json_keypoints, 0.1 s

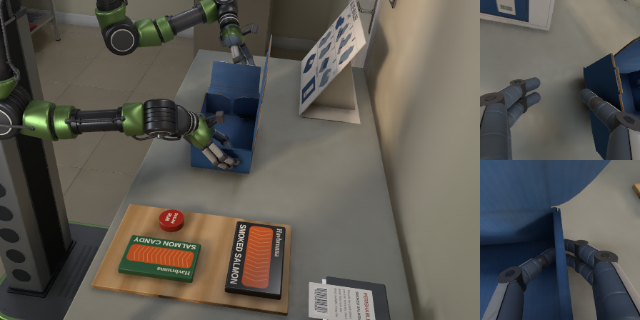R 548 -91 41, 74 3 -67, 0 -100 -4, 3, tips 0 -11 144, 12 10 147, -12 9 146. L 539 264 117, 48 -36 -80, -17 -93 32, 55, tips 0 37 145, 12 -36 146, -12 -35 146. Base. Camera 642 -1070 757, -6 81 -59, 99 13 7
{"right": {"points": [458.4, -94.2, 121.6, 547.7, -79.5, 41.9, 547.7, -102.4, 41.0], "thumb": [0.0, -10.7, 144.0], "index": [11.5, 9.6, 146.6], "middle": [-11.5, 9.0, 146.3]}, "left": {"points": [481.5, 307.5, 213.3, 532.7, 229.2, 129.4, 545.1, 298.9, 105.2], "thumb": [0.0, 36.7, 145.2], "index": [11.5, -35.5, 146.3], "middle": [-11.5, -34.9, 146.2]}, "base": [0.0, 0.0, 0.000]}

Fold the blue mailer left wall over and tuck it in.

{"right": {"points": [458.5, -89.2, 122.0, 547.6, -79.1, 41.6, 547.6, -99.1, 41.7], "thumb": [0.0, 15.5, 128.7], "index": [11.5, -13.7, 134.5], "middle": [-11.5, -14.3, 133.7]}, "left": {"points": [488.9, 257.3, 227.2, 534.0, 178.8, 140.0, 544.7, 248.7, 114.9], "thumb": [0.0, 37.2, 145.0], "index": [11.5, -36.1, 146.1], "middle": [-11.5, -34.7, 146.0]}, "base": [0.0, 0.1, 0.000]}
